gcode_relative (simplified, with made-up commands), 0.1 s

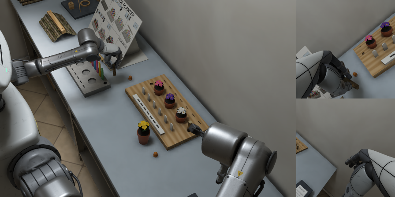R 496 -459 515, 0 0 -100, 100 0 0, 104, tips 9 -10 133, 25 112 135, 7 113 135, -11 113 131. L 672 402 151, 4 6 -100, -99 12 -4, 6, tips 17 -38 134, 26 -60 135, 6 -61 135, -12 -47 60. Base. Camera -15 -723 1327, 43 53 -73, 79 -61 2

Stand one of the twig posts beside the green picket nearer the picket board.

T1 G91 G1 X-0.3 Y0.4 Z0.2
T2 G91 G1 X-9.7 Y7.0 Z-11.0 A-0.2 B-0.1 C0.1 S0.0
